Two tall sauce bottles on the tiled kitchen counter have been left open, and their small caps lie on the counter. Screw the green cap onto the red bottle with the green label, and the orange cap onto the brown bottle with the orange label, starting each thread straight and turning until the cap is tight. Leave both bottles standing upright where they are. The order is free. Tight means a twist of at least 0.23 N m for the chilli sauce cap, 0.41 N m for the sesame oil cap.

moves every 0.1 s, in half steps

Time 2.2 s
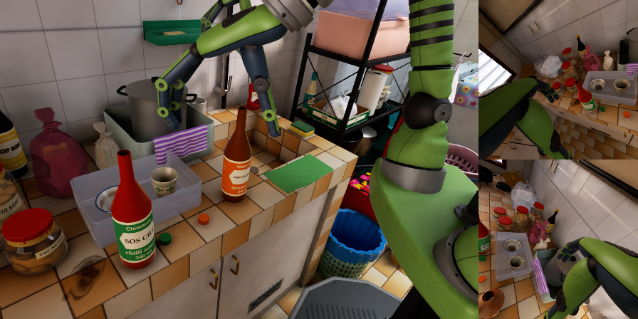C534 R501547455500600500400500507118t515472641i523610644m506610644e621485472 L501548338500600500600500493118t515527641i523390644m506390644e614484297

R502498499 L502498499
R502492499 L502494499
R502480499e498482501 L502480499e498482501
R502462499e500464500 L502462499e500464500
R504444499e500448500 L504442499e500448500
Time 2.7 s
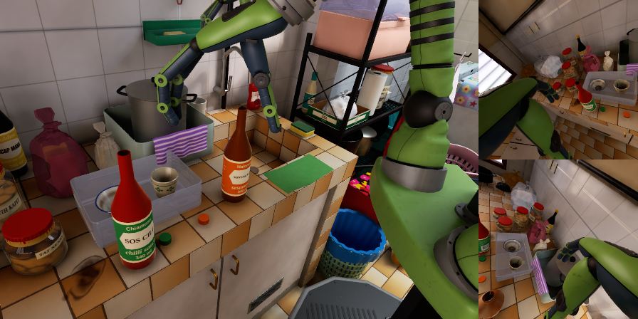C534 R501544455500600500400500507118t515472641i523610644m506610644e621483472 L501546338500600500600500493118t515527641i523390644m506390644e614481297

R504432499e500444500 L504432499e500444500
R504434499e500444500 L504434499e500444500
R502436501e498444499 L502438499e498444501
R502444501e498446499 L502442501e498446501
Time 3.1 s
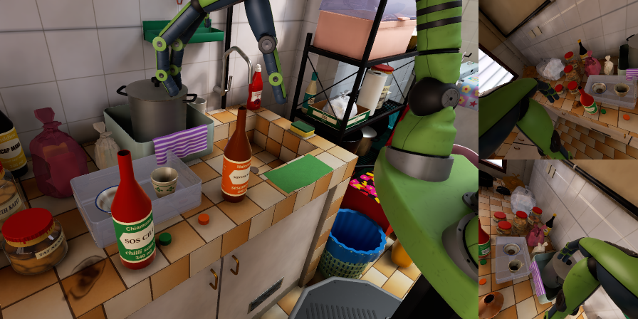C534 R501534455500600500400500507118t515472641i523610644m506610644e621473472 L501535338500600500600500493118t515527641i523390644m506390644e614472297

R502448499e498448499 L502448501e498446501
R502460499e498448501 L502458499e498448501
Re498464501 Le498464501
L502490499
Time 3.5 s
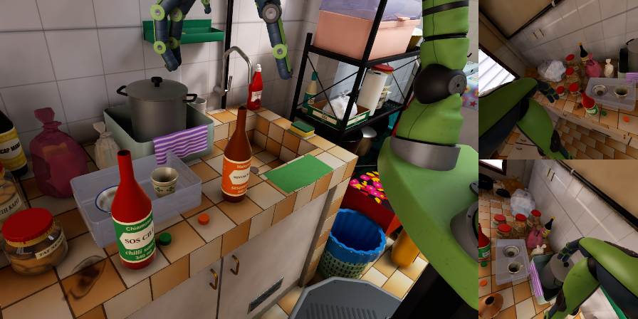C534 R501526455500600500400500507118t515472641i523610644m506610644e621464472 L501528338500600500600500493118t515527641i523390644m506390644e614463297

hold
R502496499
hold
hold
